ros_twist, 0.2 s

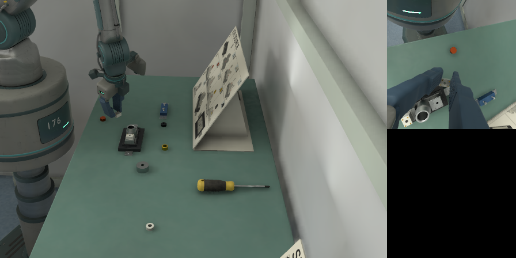R 308 128 893, -21 26 -94, 17 96 22, 20. Camera 1051 -894 1601, -35 77 -53, 90 43 3

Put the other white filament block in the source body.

twist: {linear: {x: 0.038, y: 0.035, z: 0.002}, angular: {x: 0.02, y: -0.01, z: -0.68}}
gripper: {position: 0.012}
